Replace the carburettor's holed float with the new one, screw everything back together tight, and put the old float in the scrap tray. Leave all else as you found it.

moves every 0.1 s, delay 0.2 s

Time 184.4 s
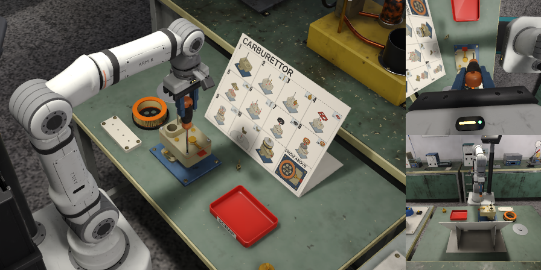C547 R489751511500600500420500440031e421689448

R501502501500454500500
R502502502500440501500
R501502502500437501500
R501502502500437500500
R500502502500437500500
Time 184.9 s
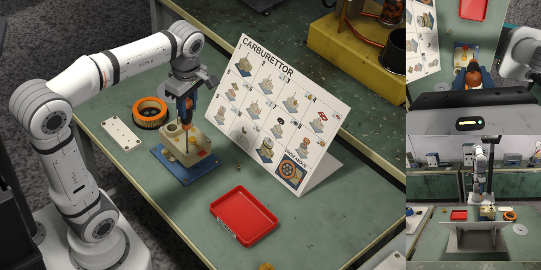C547 R490752511500600500447500415031e421689448

R500502502500437500500
R500502502500436500500
R499502502500436500500
R499502501500437500500
R498502501500437500500
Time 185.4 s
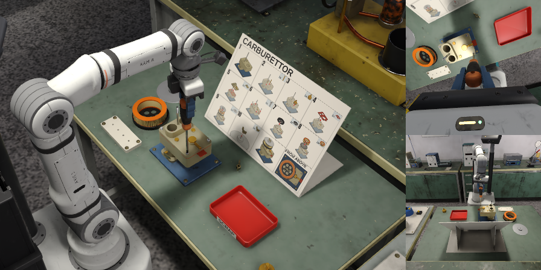C547 R490752512500600500550500413031e422689448

R498502501500436500500
R498502501500436500500
R499502500500437501500
R499502499500437501500
R499502499500436500500
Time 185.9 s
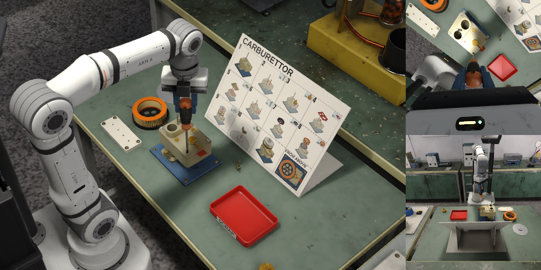C547 R488752512500600500600500503031e422689448

R498502499501436500500
R499502499500437500500
R500502498500437501500
R500502498500436501500
R500502498500436501500
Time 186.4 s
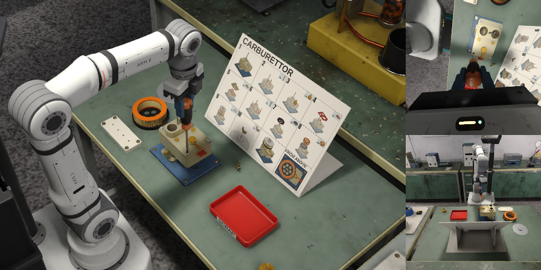C547 R488752511500600500545500589031e421689447

R500502498500441500500
R501502499500461500500
R501502500500483501500
hold
R500502500500499500500
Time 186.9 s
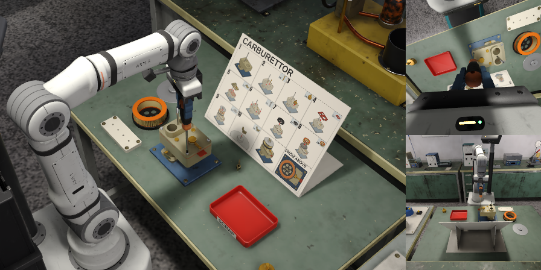C547 R488752510500600500452500588031e420689447

hold
hold
R500499501
R500496501500503500500
R500495501500523500500
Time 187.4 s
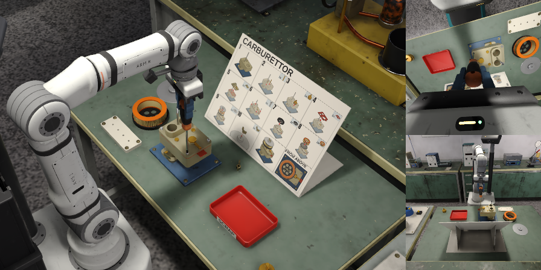C547 R488752510500600500450500586031e420689447

R499497501500546500500
R499499502499560500500
R500500502499562500500
R501500502500562500500
R501500502500562499500
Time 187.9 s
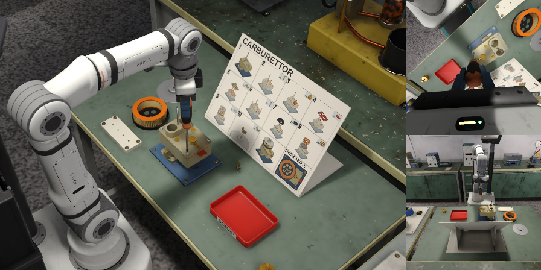C547 R488751511500600500499500600031e421689447

R501500502499562499500
R501500502499562500500
R502500501500563500500
R502499500500563500500
R502499500500562499500
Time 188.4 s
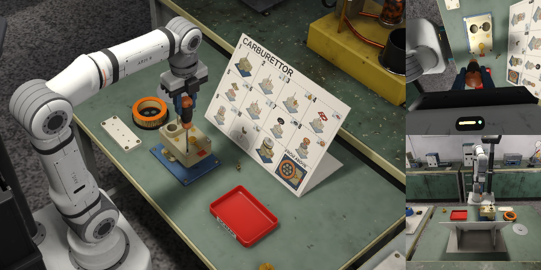C547 R488751512500600500587500549031e422689448

R502500500499562500500
R501500499499562500500
R501499499500563500500
R501499498500562499500
R501499498500562499500
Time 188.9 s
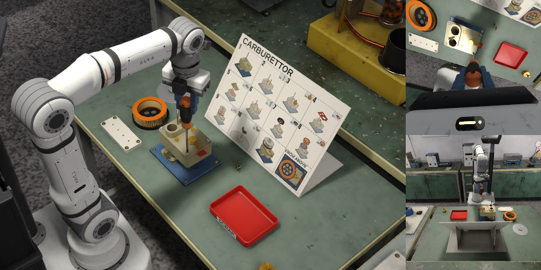C547 R489751512500600500584500446031e422689449

R501500498499562499500
R501500498500563500500
R500500498500563500500
R500500498500562500500
R499499498499562499500
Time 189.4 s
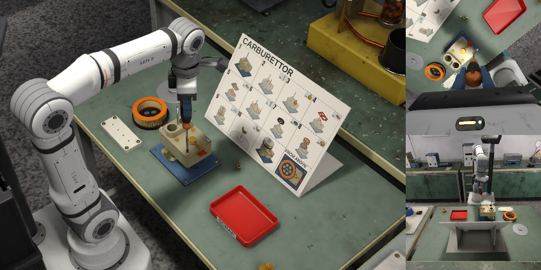C547 R490751511500600500492500400031e422689448

R499500499500558499500
R499503499500539500500
R499506500500513500500
R500505501500479500500
R501502501500454500500
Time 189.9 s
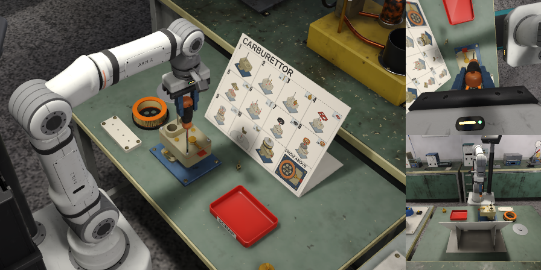C547 R489751510500600500414500450031e421689448

R501502501500440501500
R501502502500437501500
R500502502500436500500
R500502502500437500500
R500502502500437501500
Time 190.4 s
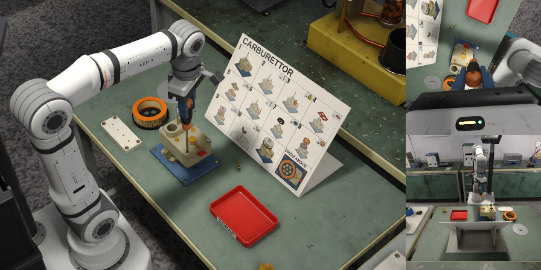C547 R490752511500600500466500406031e421689448

R500502502500437501500
R499502502500436500500
R498502501500436500500
R498502501500436500500
R499502501500436501500
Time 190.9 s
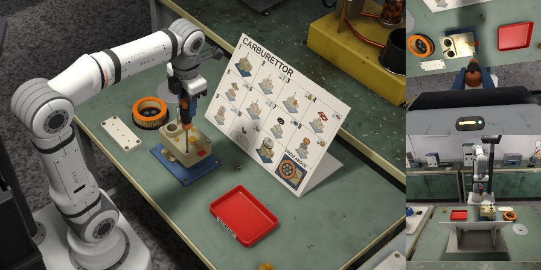C547 R489752512500600500567500425031e422689448

R499502500500437501500
R498502500500437500500
R498502499501437500500
R498502499500436500500
R499502499500436501500
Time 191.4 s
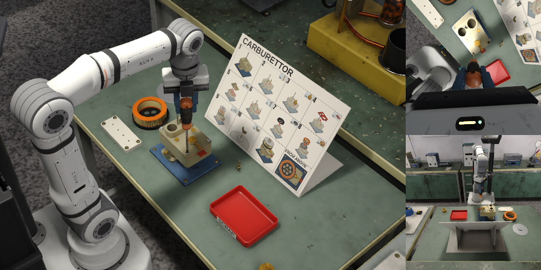C547 R488752512500600500597500523031e422689448

R499502499500436500500
R500502498500437501500
R500502498500437501500
R501502498500436501500
R500502498501440500500
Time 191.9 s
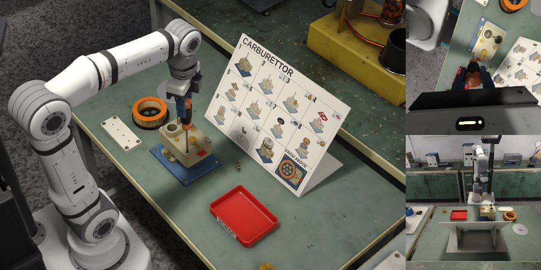C547 R488752511500600500525500597031e421689447

R500502499500460500500
hold
hold
hold
R500499500
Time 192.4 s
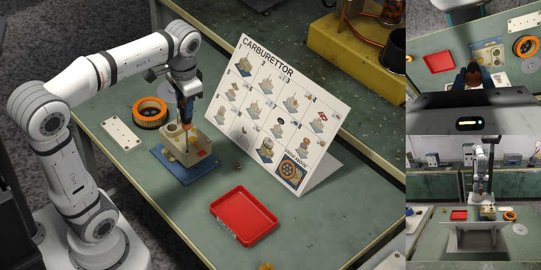C547 R488752511501600500450500587031e420689447

R500496500500503501500
R500495501500523500500
R500497501500546500500
R500499502500559499500
R500500502500562500500
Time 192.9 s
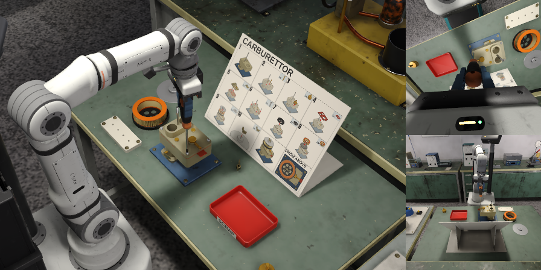C547 R488750511500600500468500595031e421689447

R500500502499562500500
R500500502499562500500
R501500502499562499500
R501500501500562499500
R502500501500563500500
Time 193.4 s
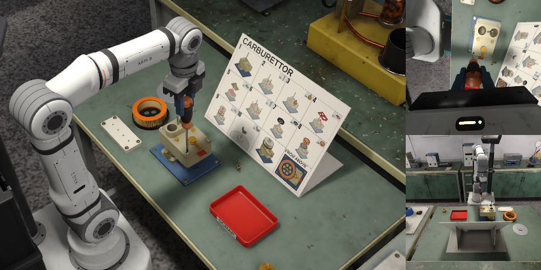C547 R488751512500600500567500574031e421689448

R502499500500563500500
R502499500499562500500
R502499500499562499500
R502500500500562499500
R502500499500563499500
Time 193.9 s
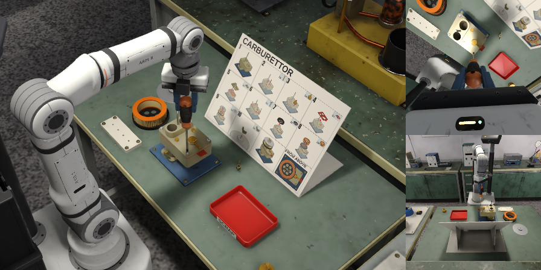C547 R489750512500600500597500476031e422689448

R501500498500563500500
R501499498500562500500
R501499498500562500500
R500499498500562499500
R500500498500563499500
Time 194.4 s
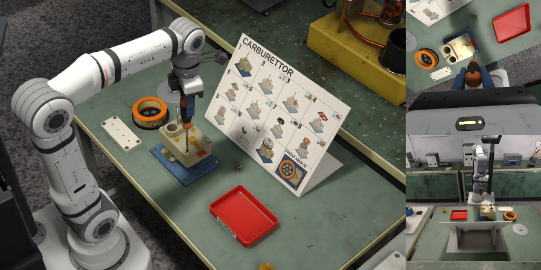C547 R490750512500600500524500403031e422689448

R499500498499562500500
R499500498500562500500
R499500499500558500500
R499503499500539499500
R500506499500513500500
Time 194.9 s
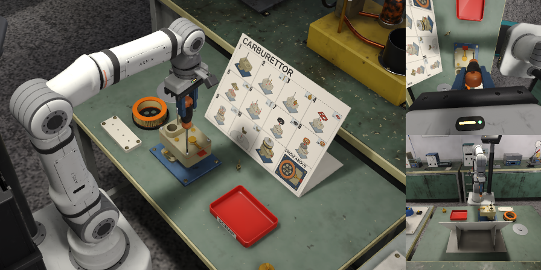C547 R490751511500600500426500433031e421689448

R500505500500479500500
R501502501500454500500
R501502502500440500500
R501502502500437501500
R501502502500436501500
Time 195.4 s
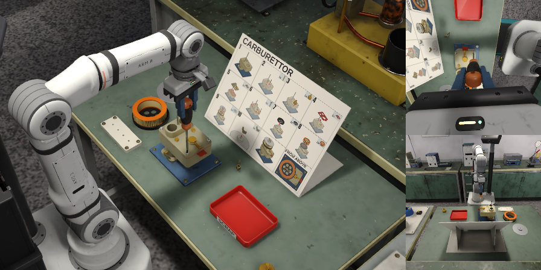C547 R489752511500600500438501422031e421689448

R500502502500436500500
R500502502500437500500
R499502502500437500500
R499502502500437500500
R499502502500436500500
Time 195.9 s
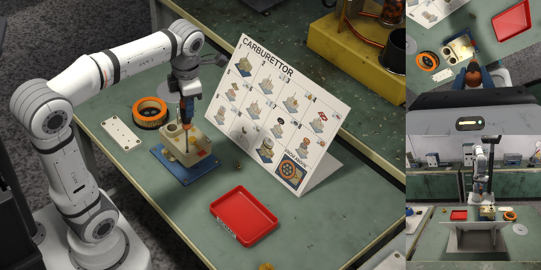C547 R490752511500600500540500408031e422689448

R499502501500436500500
R499502501500436500500
R498502500500437500500
R498502500500437500500
R498502500500436500500
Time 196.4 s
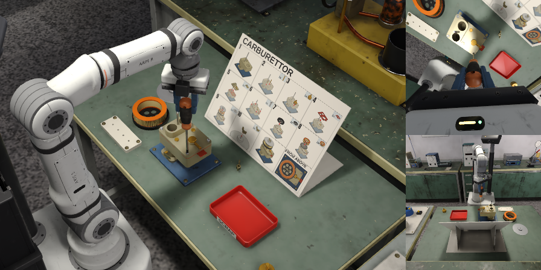C547 R489752512500600500600500492031e422689448

R499502499500436500500
R499502499500436501500
R500502498500437501500
R500502498500437500500
R500502498501436500500
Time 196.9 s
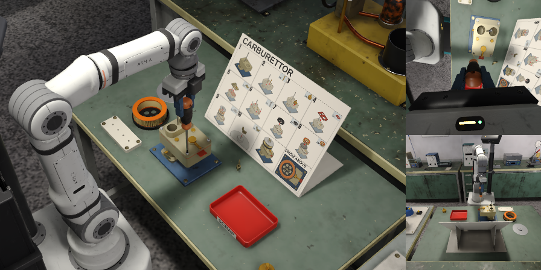C547 R488751512500600500554500584031e421689448

R500502498501436500500
R501502499500440501500
R500502499500461500500
R500502500500483500500
hold
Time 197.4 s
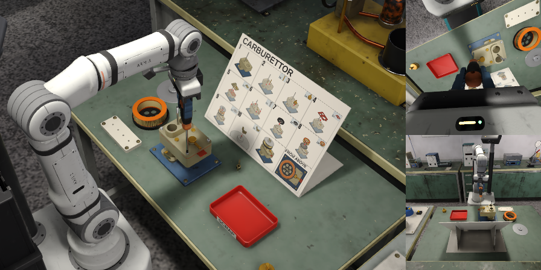C547 R488751511500600500455500589031e421689447

hold
R500499500
R500496500500503500500
R500495501500523500500
R500497502500546500500
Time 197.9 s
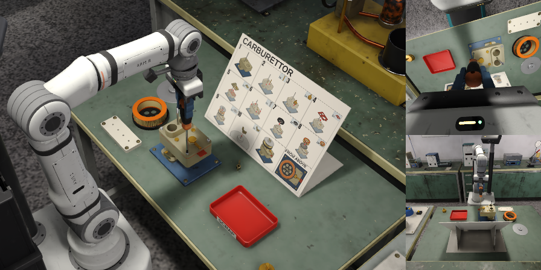C547 R488751511500600500450500587031e420689447

R500500502500559500500
R500500502500562500500
R500500502499562500500
R500499502499562500500
R501500502499562499500
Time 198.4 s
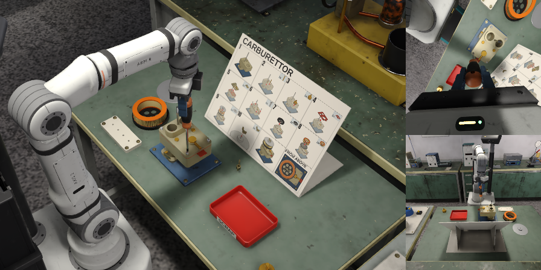C547 R488750511500600500531500595031e421689447

R501499501500562499500
R502500501500562500500
R502500500500563500500
R502500500499563500500
R502499500499562499500
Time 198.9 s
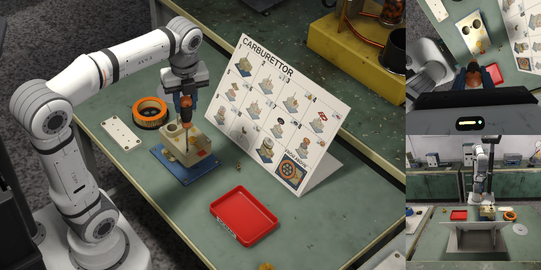C547 R489750512500600500598500518031e421689448

R502499500500562499500
R502500499500562499500
R501500498500563500500
R501500498500563500500
R501499498500562500500
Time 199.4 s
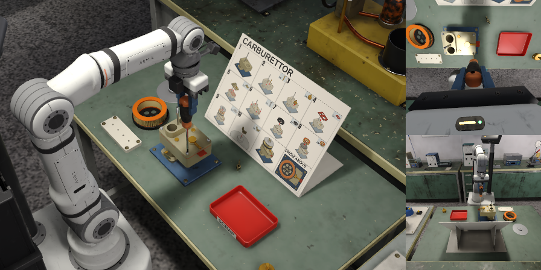C547 R490750512500600500563500422031e422689448

R500499498500562500500
R500499498500562500500
R499500498499563499500
R499500498499563499500
R499500499500558499500
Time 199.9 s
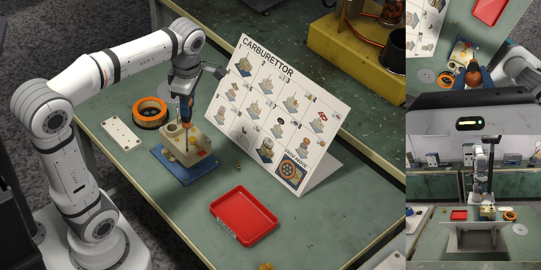C547 R490750511500600500461500408031e422689448

R499503499500538500500
R499506499500512500500
R500505500500479500500
R501502501500453500500
R502502502500439501500
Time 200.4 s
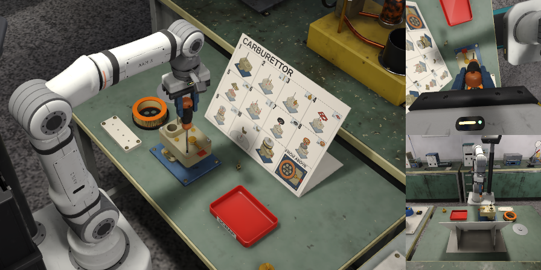C547 R489751510500600500414500448031e421689448

R502502502500436501500
R501502502500436501500
R500502502500435500500
R499502502500435500500
R499502502500435500500
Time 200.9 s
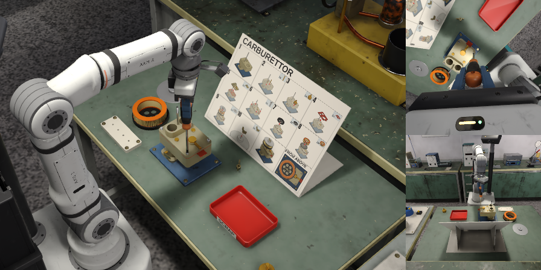C547 R490751511500600500500500400031e422689448

R499502502500436500500
R499502502500435500500
R499502501500435500500
R498502500500435500500
R498502500500436500500
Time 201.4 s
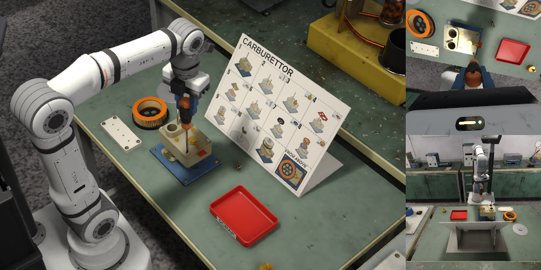C547 R489751512500600500589500455031e422689448

R498502500500435500500
R499502499500435501500
R499502499500435501500
R499502498500436500500
R499502498500435500500
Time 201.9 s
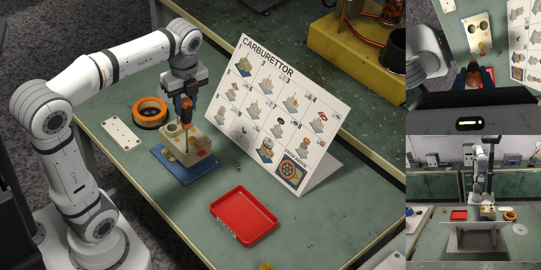C547 R488751512500600500581500559031e421689448

R499502498501435501500
R500502499500439501500
R500502499500460500500
R500502500500482500500
hold
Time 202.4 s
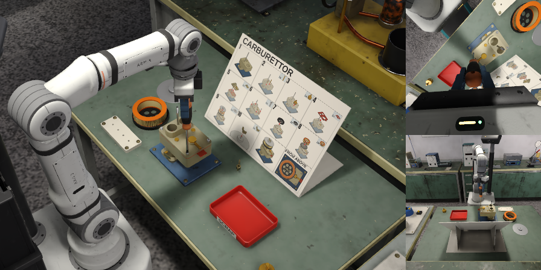C547 R488751511500600500489500599031e421689447

hold
R500498500500502500500
R501494500500507500500
R509488498500522500500
R517486494500538500500
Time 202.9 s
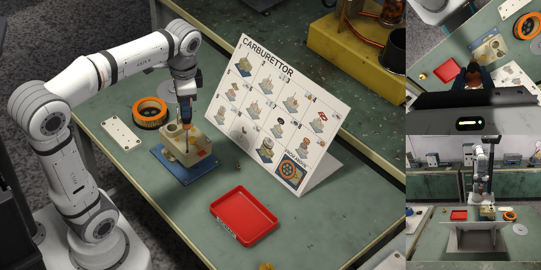C547 R488751511500600500484500599031e421689447

R526490492500549500500
R529497490500551500500
R530502490499551500500
R530505490499551499500
R530507490499552499500
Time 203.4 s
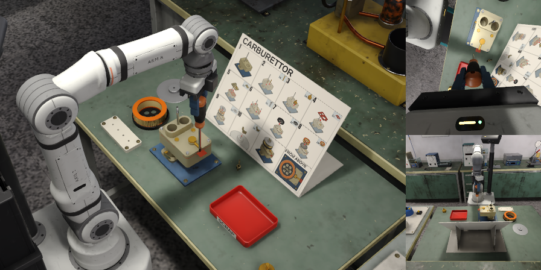C547 R498747508500600501552500586031e424689451

R530509489499552499500
R530510489499551499500
R529510489498551499500
R528510489496551500500
R528511489494551501500
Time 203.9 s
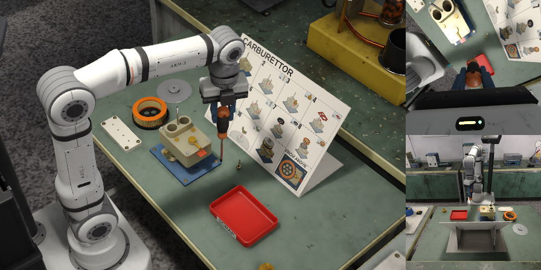C547 R514751503500600499599500513031e432689457

R528512489493551502500
R526513490493551504500
R525514490494551505500
R525514491494551506500
R525514491496551507500
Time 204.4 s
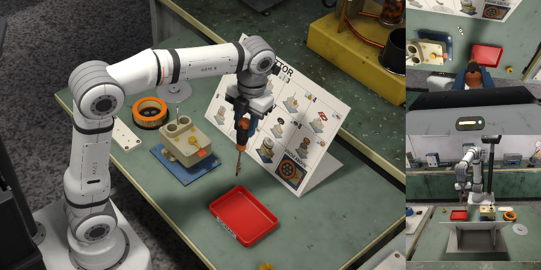C547 R527757498492599492573501431031e446690463

R525515492497550507500
R524516493499550507500
R523516495500551508500
R523517496501551508500
R524519496502550507500
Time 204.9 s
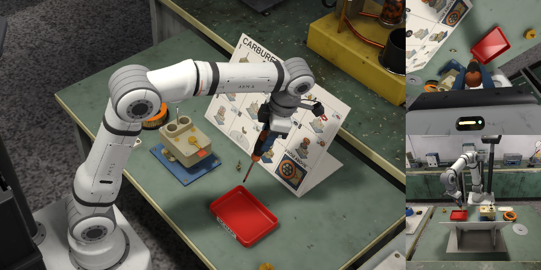C547 R540765494475597502493500400031e465696466

R523523496503548505500
R520525496504544504500
R514525498503532503500
R509522498501518501500
R509520491498507498500
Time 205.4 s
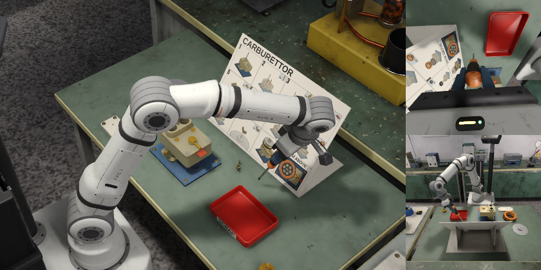C547 R551776492477593528423500437031e475700462

R512519482495502496500
R516521473491500494500
R520528468487500492500
R520535468485500491500
R518539471485500491500
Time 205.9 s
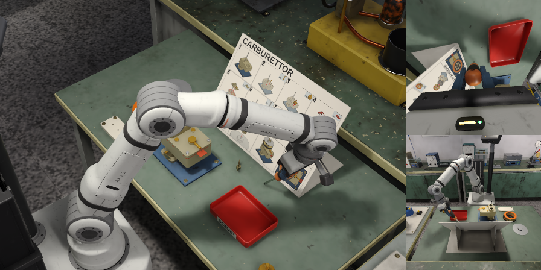C547 R558785484484595525416500445031e479702460

R516540475485499491500
R513541478486499491500
R510540483489499493500
R507537488493499495500
R504531492
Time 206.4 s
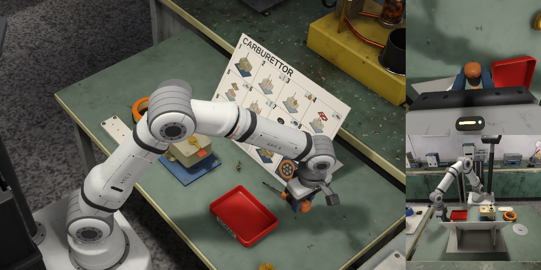C547 R566804472497600505416500446031e484705460

R503523495
R501515497
R501509499498500499514
hold
hold
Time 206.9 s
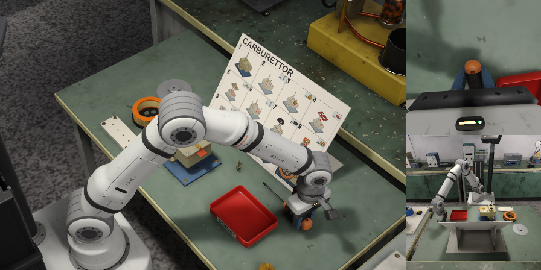C547 R568816469499600502416500445031e489709460

hold
hold
hold
R500493500
R500486500
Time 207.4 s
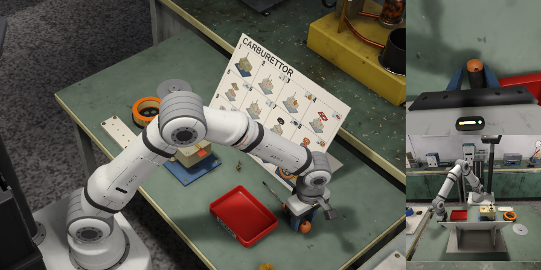C547 R568817469500600500416500445046e490709461

R500480500
R500478502500499500510
R499470513500492500500
R498464527500484500500
R496463540500480500500
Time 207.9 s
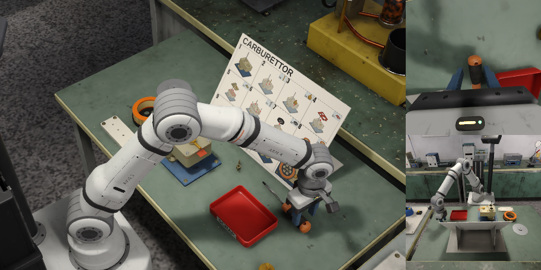C547 R568809469500600500417500444046e487707461

R493469546500479501500
R489475550500479501500
R485478551500479500500
R481481551500479500500
R477482550501479500500
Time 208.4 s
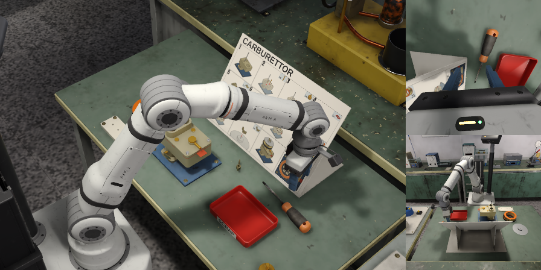C547 R564793491500600500441500419056e480703467

R473485549501479500500
R469486546501479501500
R465487544500478501500
R462488541500479500500
R457490537500479500500
